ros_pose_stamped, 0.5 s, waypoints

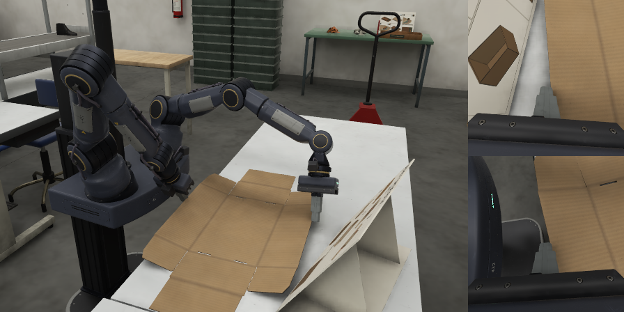R 280 -63 32, 3 51 -86, 100 -6 -1, 0. L 694 -4 36, 13 -50 -86, -98 6 -18, 0. Base. Camera 879 -1022 684, -37 83 -41, 91 41 1
right_pose: {position: {x: 0.2798, y: -0.0631, z: 0.0316}, orientation: {x: -0.703, y: -0.660, z: -0.191, w: 0.184}}
right_gripper: {position: 0.0000}
left_pose: {position: {x: 0.6936, y: -0.0039, z: 0.0357}, orientation: {x: 0.644, y: -0.717, z: 0.236, w: 0.123}}
left_gripper: {position: 0.0000}
base: {forward: 0.0000, left: 0.0000, turn_left: 0.000}

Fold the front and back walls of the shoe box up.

right_pose: {position: {x: 0.2734, y: -0.0002, z: 0.0516}, orientation: {x: -0.690, y: -0.644, z: -0.241, w: 0.225}}
right_gripper: {position: 0.0004}
left_pose: {position: {x: 0.6689, y: 0.0508, z: 0.0557}, orientation: {x: 0.626, y: -0.708, z: 0.275, w: 0.179}}
base: {forward: 0.0003, left: 0.0000, turn_left: 0.000}
